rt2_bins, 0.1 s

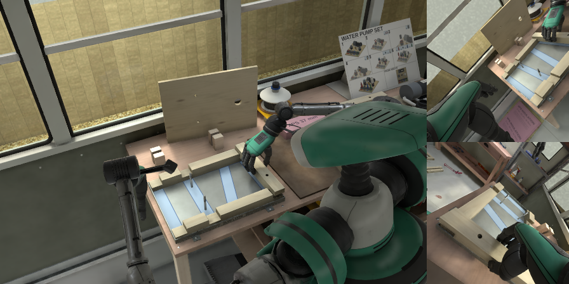R 478 -115 45, 1 0 -100, 22 97 0, 32, tips 15 23 124, 20 70 125, 4 69 125, -13 69 122, -27 68 110. L 467 341 227, 0 1 -100, -85 53 0, 96, tips 15 12 123, 21 -106 124, 4 -106 125, -13 -107 122, -28 -104 102. Base. Camera -221 646 950, 62 -50 -60, -66 -75 -6

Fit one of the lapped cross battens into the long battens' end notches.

0 128 128 125 129 129 128 211 128 128 128 128 128 128 128 128 128 128 128 128 128 128 128 128 128 128 128 128 128 0 128 128 128 128 128 128 128 128 128 128 128 128 128 128 128 128 128 128
